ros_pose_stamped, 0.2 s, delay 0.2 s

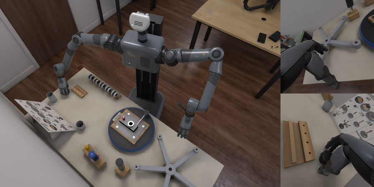R 317 -640 34, 0 0 -100, 90 44 0, 64, tips 17 6 124, 27 87 125, 6 87 124, -16 87 121. L 420 427 201, -1 0 -100, -100 0 1, 96, tips 17 13 122, 29 -106 123, 6 -107 125, -18 -107 121. Base. Camera 1021 329 1516, -50 -18 -84, -33 94 -1
right_pose: {position: {x: 0.3173, y: -0.6404, z: 0.0345}, orientation: {x: 0.529, y: 0.849, z: 0.001, w: 0.001}}
right_gripper: {position: 0.0642}
right_thumb: {thumb_x: 0.0167, thumb_y: 0.0063, thumb_z: 0.1238}
right_index: {index_x: 0.0272, index_y: 0.0870, index_z: 0.1248}
right_middle: {middle_x: 0.0056, middle_y: 0.0870, middle_z: 0.1245}
right_ring: {ring_x: -0.0161, ring_y: 0.0867, ring_z: 0.1213}
left_pose: {position: {x: 0.4198, y: 0.4267, z: 0.2013}, orientation: {x: 0.707, y: -0.708, z: -0.003, w: 0.001}}
left_gripper: {position: 0.0960}
left_thumb: {thumb_x: 0.0169, thumb_y: 0.0126, thumb_z: 0.1220}
left_index: {index_x: 0.0291, index_y: -0.1060, index_z: 0.1235}
left_middle: {middle_x: 0.0056, middle_y: -0.1069, middle_z: 0.1246}
left_ring: {ring_x: -0.0180, ring_y: -0.1070, ring_z: 0.1210}
base: {forward: 0.0000, left: 0.0000, turn_left: 0.000}

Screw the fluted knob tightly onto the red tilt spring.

right_pose: {position: {x: 0.3183, y: -0.6406, z: 0.0343}, orientation: {x: 0.529, y: 0.849, z: 0.001, w: 0.002}}
right_gripper: {position: 0.0587}
right_thumb: {thumb_x: 0.0167, thumb_y: 0.0103, thumb_z: 0.1238}
right_index: {index_x: 0.0272, index_y: 0.0820, index_z: 0.1248}
right_middle: {middle_x: 0.0056, middle_y: 0.0820, middle_z: 0.1245}
right_ring: {ring_x: -0.0161, ring_y: 0.0817, ring_z: 0.1213}
left_pose: {position: {x: 0.4199, y: 0.4268, z: 0.2014}, orientation: {x: 0.707, y: -0.708, z: -0.003, w: 0.001}}
